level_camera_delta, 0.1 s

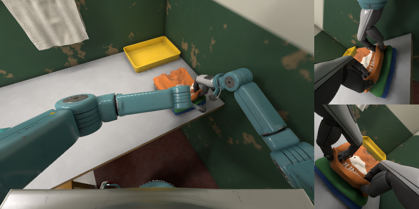R 201 527 423, -2 100 5, -49 -6 87, 4, tips 16 37 124, 21 55 125, 4 56 124. L 97 528 368, -2 100 6, -16 6 -99, 4, tips 16 -38 124, 21 -57 125, 4 -56 124. Base. Head 0 56. Camera 594, 0 83 56, 100 0 0

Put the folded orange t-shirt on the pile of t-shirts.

R500502500500500500496t502520491i499487494m500496498 L500501499500500500496t501481492i500513494m501504497 B500500500
